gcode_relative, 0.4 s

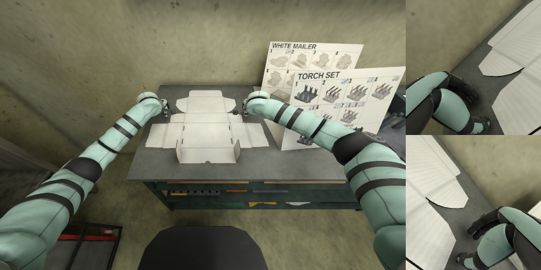R 672 -216 16, 16 -10 -98, 98 -9 17, 33, tips 12 17 104, 18 63 106, 4 62 105. L 672 182 16, 18 -5 -98, -98 -8 -17, 32, tips 13 -17 104, 18 -62 105, 4 -63 105. Base. Head 0 43. Camera 146 0 487, 63 0 -78, 0 -100 0

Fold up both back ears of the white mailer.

T1 G91 G1 X1.0 Y18.9 Z-0.2 A9.8 B-1.0 C2.9 S35.2
T1 M100 (thumb) 0.8 -1.1 -0.4
T2 G91 G1 X-1.2 Y-8.3 Z0.7 A-1.2 B0.2 C-0.5 S34.8
T2 M100 (thumb) -0.1 0.9 0.5
